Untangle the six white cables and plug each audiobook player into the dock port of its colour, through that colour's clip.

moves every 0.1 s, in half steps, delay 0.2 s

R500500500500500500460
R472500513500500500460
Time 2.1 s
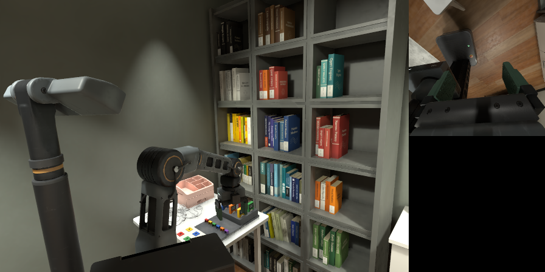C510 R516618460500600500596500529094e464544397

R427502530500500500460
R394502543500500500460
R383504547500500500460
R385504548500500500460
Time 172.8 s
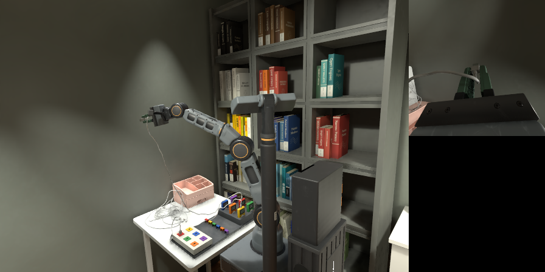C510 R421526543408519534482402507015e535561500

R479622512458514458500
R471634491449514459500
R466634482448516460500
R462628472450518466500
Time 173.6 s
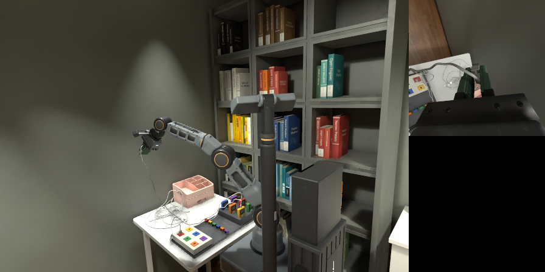C510 R412571544438575523449440561015e515572508

hold
R499500502
R496508494498502499500
R476540467486506496500
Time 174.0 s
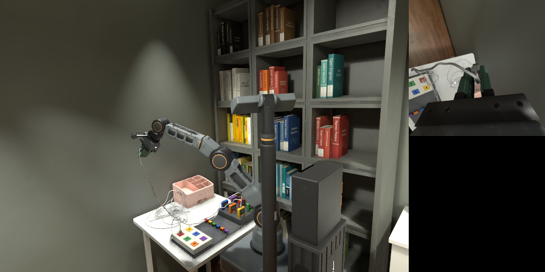C510 R412572544439576522449441562015e513574508

R455572435477510494500
R447586416473514492500
R451584411473516492500
R456586414474518490500
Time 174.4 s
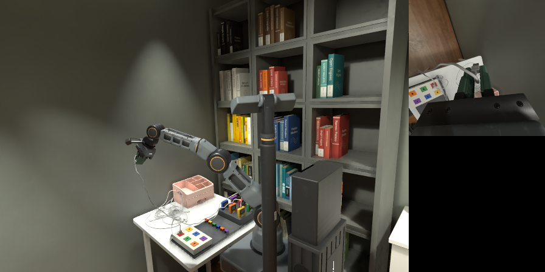C510 R406582535443581516450450571015e510575506

R460594420473522487500
R478602433473528481500
R502610453474534470500
R535614477475540455500
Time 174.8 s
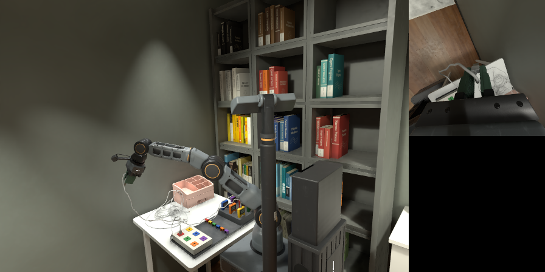C510 R397601517452587508459469586015e502582501

R559612496476544447500
R577600509483546457500
R585590515490546469500
R596580522495548482500
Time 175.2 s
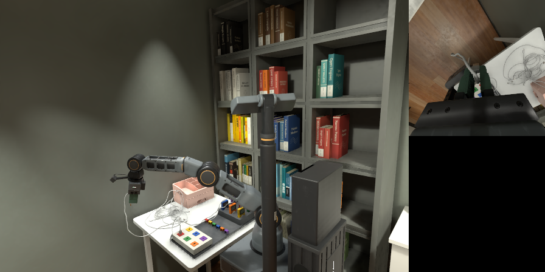C510 R405624513483598502481494598015e496588500

R599578528498552490500
R605572531501556498500
R608566533503558503500
R609558535503558508500
